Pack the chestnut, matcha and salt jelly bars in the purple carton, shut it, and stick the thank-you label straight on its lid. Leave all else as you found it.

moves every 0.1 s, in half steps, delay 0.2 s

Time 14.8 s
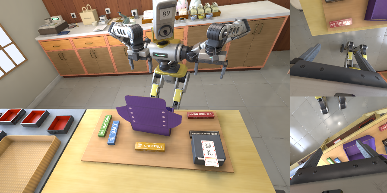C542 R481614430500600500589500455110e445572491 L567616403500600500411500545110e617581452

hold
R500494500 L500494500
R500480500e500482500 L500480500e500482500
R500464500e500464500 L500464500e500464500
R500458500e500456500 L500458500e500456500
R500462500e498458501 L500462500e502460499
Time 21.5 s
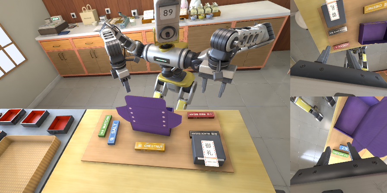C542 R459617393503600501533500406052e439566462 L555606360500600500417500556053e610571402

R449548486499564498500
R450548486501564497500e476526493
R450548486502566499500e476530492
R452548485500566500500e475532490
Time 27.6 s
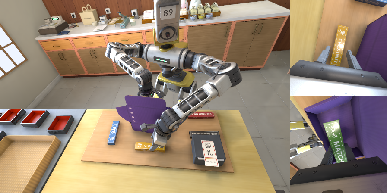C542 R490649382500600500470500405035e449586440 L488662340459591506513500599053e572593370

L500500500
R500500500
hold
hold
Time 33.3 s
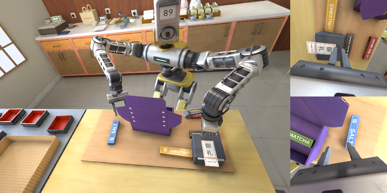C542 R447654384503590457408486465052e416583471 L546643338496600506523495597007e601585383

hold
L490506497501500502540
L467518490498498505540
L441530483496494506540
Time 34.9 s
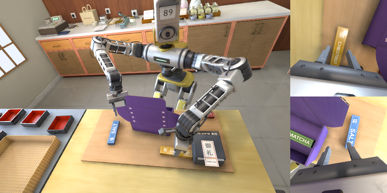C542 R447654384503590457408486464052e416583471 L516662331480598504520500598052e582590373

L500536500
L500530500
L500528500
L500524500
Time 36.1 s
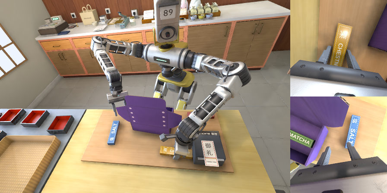C542 R447654384503590457408486465052e416583471 L515672331479598504520500598046e581594371

hold
L500500500500500500497
hold
L500500500500500500497
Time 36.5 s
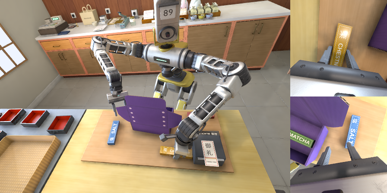C542 R447654384503590457408486465052e416583471 L515672331479598504520500598040e581594371

hold
L500500500500500500497
hold
R497502497499502498500 L500496500
R483512483494516494500 L494480500
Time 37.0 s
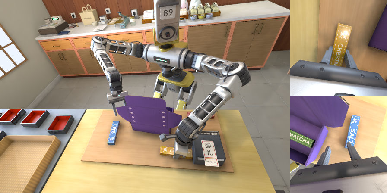C542 R447654384503590457408486465052e416583471 L515672331479598504520500598037e581594371

R465522468488530489500 L486458503
R451530458484538484500 L482432504501500497500
R444532454484542484500 L489418504501500496500
R454524459486538486500 L501418502499502492500
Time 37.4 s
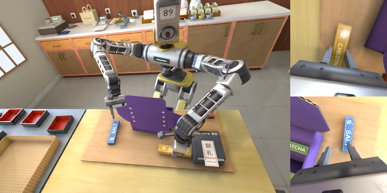C542 R440658378501586449402492484052e415587469 L513663332480598504520500598037e580591372

R475508466487528488500 L519428500498502488500
R489500481493516492500 L544442497498502482500
L564456496498502477500
L590472502498502475500
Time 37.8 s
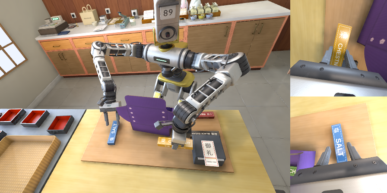C542 R434661371497582443400500505052e415590467 L517648332489599503521499598037e579584375

L606484512497502473500
L604492529498502477500
L591494547498502484500
L570496560499504490500
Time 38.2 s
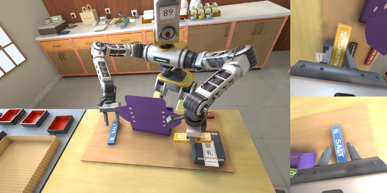C542 R434661371497582443400501506052e415590467 L538643335507600502522497597037e590580380

L545496569
L516498575500502500500
L489500578500502506500
L460502580500502513500
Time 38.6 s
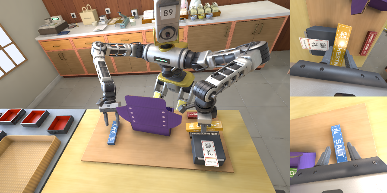C542 R434661371497582443400501506052e415590467 L548642349511599500524497597037e604582386

L436502578501502515500
L423502570502500516500
L413504560502500516500
L405508555503502516500
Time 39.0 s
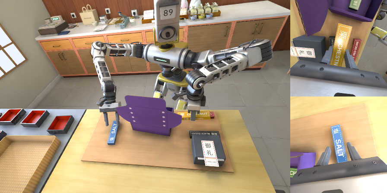C542 R433661371497582443400501506052e415590467 L536643365501600500525500597037e604580388

L395512550504502518500
L388514544506502517500
L388514537505502515500e417490474
L390516530505500513500e419510467
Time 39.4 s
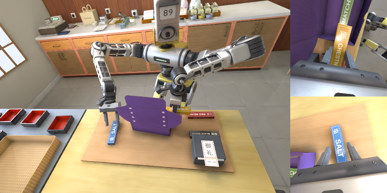C542 R434661371497582443400500506052e415590467 L515645376490599502526501596037e590574384

L398516523505500513500e427524466
L423512516504502511500e445522475
L451508511505502507500
L474504505
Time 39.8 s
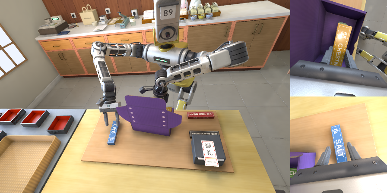C542 R433661371497582443400500506052e415590467 L495648381482598505527500596037e575576378

L490500501501500502500
hold
hold
R501516496 L499526498
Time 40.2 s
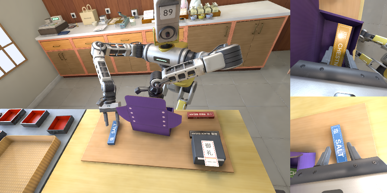C542 R434661371497582443400500506052e415590467 L491649382480598506527500596037e572577378

R499532490 L497554499
R500538487 L497568499
R501532491499500503500e496530489 L498564501
R499526492e495528493 L501550502
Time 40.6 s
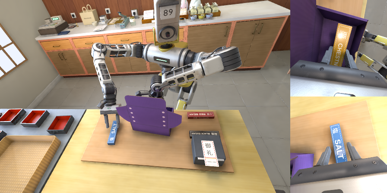C542 R433666369497582443400501506052e415593464 L491658382480598506527500596037e570580376

R498522494500500500500e499518492 L500534500
R501512496 L500516500
hold
hold
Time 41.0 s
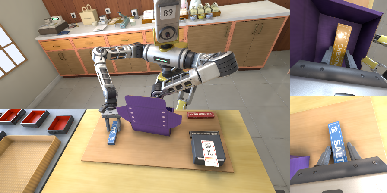C542 R433671368497582443400500506052e415597462 L491666382480598506527500596037e567582374

hold
R500500500500500500497 L500500500500500500516
R500500500500500500496
hold
R500500500500500500497
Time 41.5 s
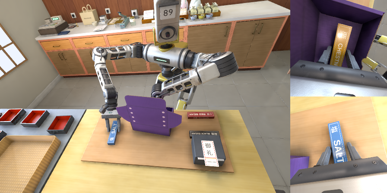C542 R433671368497582443400500506048e415597462 L491666382480598506527500596053e567583374

hold
R500500500500500500497
hold
R500500500500500500497
